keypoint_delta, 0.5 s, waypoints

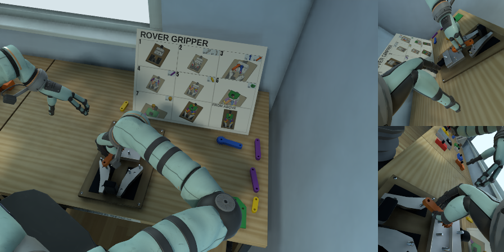R -208 716 457, 0 100 0, -86 0 50, 11, tips 13 27 104, 18 50 105, 4 51 105. L -337 646 561, 0 100 0, -100 0 -8, 81, tips 13 10 103, 18 -89 104, 3 -90 105. Base. Camera 785, 3 78 63, 100 -4 0

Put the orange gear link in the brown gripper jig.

R504510499482500509501499497t502514495i499491497m500495498 L500500500t500500500i500500500m500500500 B500500500
